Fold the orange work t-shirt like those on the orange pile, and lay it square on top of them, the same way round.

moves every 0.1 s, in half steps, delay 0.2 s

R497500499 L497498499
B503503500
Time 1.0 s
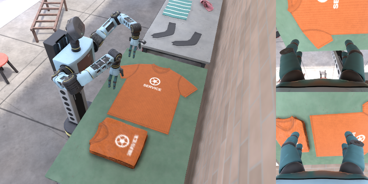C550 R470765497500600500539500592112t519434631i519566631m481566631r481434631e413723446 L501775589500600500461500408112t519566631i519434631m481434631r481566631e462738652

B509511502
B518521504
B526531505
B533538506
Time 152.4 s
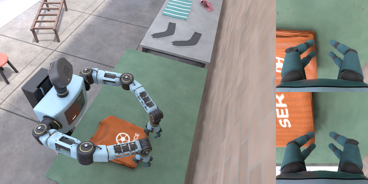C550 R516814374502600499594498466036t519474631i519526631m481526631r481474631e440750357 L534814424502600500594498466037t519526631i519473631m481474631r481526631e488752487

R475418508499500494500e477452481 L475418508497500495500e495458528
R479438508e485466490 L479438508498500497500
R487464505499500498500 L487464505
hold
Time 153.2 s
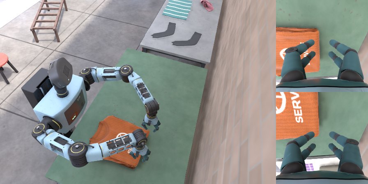C550 R512799376507600497594493466036t519474631i519526631m481526631r481474631e435742353 L531799425506600498594493466037t519526631i519473631m481474631r481526631e488744493

hold
R488496503t500493500i500507500m500506500r500493500 L491496508t500506500i500494500m500494500r500506500
R476492507t500482500i500518500m500518500r500481500 L483492515t500518500i500482500m500482500r500518500
R459486512501500502500t500471500i500529500m500529500r500470500 L472486523t500529500i500471500m500471500r500529500
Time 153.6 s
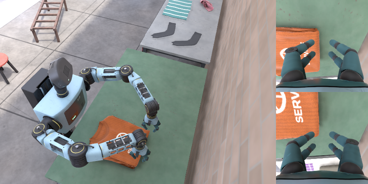C550 R512799376507600497594493466037t519474631i519526631m481526631r481474631e435741352 L530799425506600498594493466037t519527631i519473631m481474631r481526631e488744493

R446480518t500468500i500534500m500534500r500466500 L461480532501500502500t500532500i500466500m500466500r500534500
R430474522t500479500 L450476541
R416470526502500503500t500489499e457470462 L440472549502500503500t500511499
R397464530e451468459 L429466557500500504500
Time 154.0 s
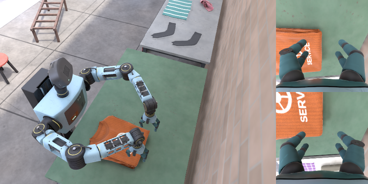C550 R506797378506600498594493466102t519440632i519558632m481558632r481442632e431739347 L526797429507600498594493465102t519560632i519442632m481442632r481558632e488742500

R384460535503500505500e445470458 L420460565501500506500i500499500
R374458538501500506500e445474460 L414456571
R372456538501500506500e445474465 L410456573503500505500
R370456539501500506500e445476469 L410456573504500507500
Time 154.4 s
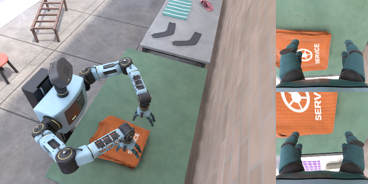C550 R490791383506600498594494466112t519434631i519566631m481566631r481434631e422734340 L515791438505600498594494466112t519566631i519434631m481434631r481566631e485740513

R372456538502502508500e447478473 L413456574
R381460534e453480479 L419460568504500507500
R394464532e459482485 L425464562
R408470528501500506500e469486490 L436470553
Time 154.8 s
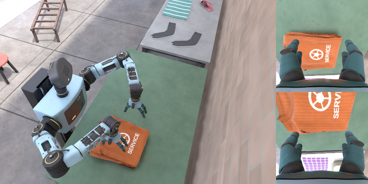C550 R469784389504600499594496465112t519434631i519566631m481566631r481434631e412730335 L501784450503600498594496466112t519566631i519434631m481434631r481566631e480738526

R424474524e473486493 L446474543503500505500
R438480517 L459480533
R454484513502500503500 L468484525
R472490507502500503500
